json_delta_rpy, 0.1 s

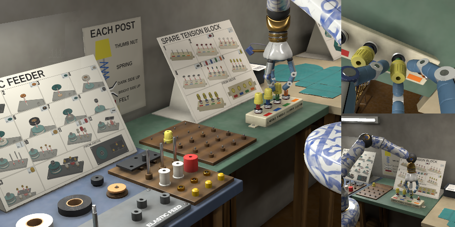R 421 -372 92, -1 0 -100, -35 -94 0, 32, tips 0 -24 147, 21 12 147, -20 12 147. Base. Camera -34 1266 582, 44 -84 -32, -89 -45 -4

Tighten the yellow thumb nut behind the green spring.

{"arm": {"position": {"x": -0.5, "y": 0.5, "z": 0.7}, "rotation": {"roll": 0.0, "pitch": 0.0, "yaw": 12.2}, "grip": 0.23}}
